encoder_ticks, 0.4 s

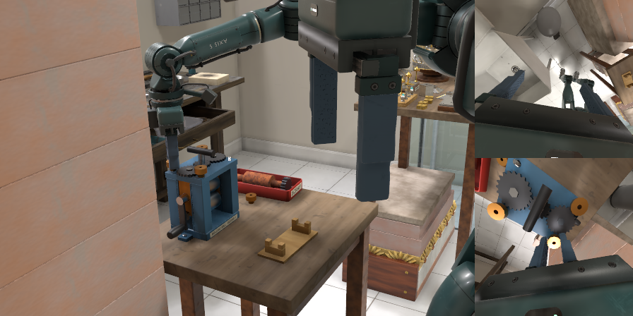R joints 95 36 -110 56 -77 78 14, 595 -320 163, 0 0 -100, -9 100 0, 24. L joints -27 132 33 84 126 -93 17, 454 382 414, 0 0 -100, 0 -100 0, 110. Torso joints 419. Base. Camera 577 769 561, -10 -93 -35, -99 12 -4
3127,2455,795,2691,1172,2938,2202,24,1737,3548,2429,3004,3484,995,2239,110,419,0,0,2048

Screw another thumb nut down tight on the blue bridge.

3145,2443,750,2680,1211,2915,2766,0,1735,3550,2429,3000,3485,995,2238,110,418,0,0,2048
